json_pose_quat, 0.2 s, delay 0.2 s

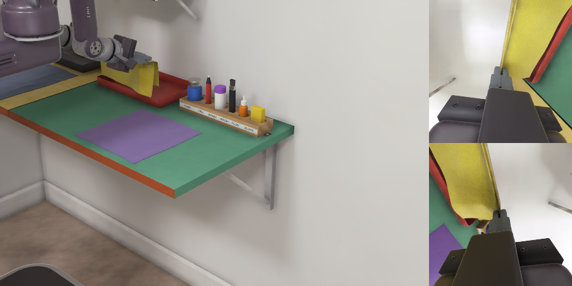R 497 -72 146, 91 -1 -41, 41 0 91, 3. L 494 124 146, 91 0 -42, -42 1 -91, 3. Base. Camera -727 -1430 767, 67 59 -44, 66 -75 0
{"right": {"position": [0.497, -0.072, 0.146], "rotation": [0.385, 0.596, 0.592, 0.382], "gripper": 0.003}, "left": {"position": [0.494, 0.124, 0.146], "rotation": [0.384, -0.593, 0.596, -0.381], "gripper": 0.003}, "base": [0.000, 0.000, 0.000]}

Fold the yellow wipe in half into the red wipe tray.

{"right": {"position": [0.509, -0.073, 0.146], "rotation": [0.385, 0.597, 0.592, 0.381], "gripper": 0.006}, "left": {"position": [0.506, 0.124, 0.146], "rotation": [0.387, -0.595, 0.592, -0.383], "gripper": 0.005}}
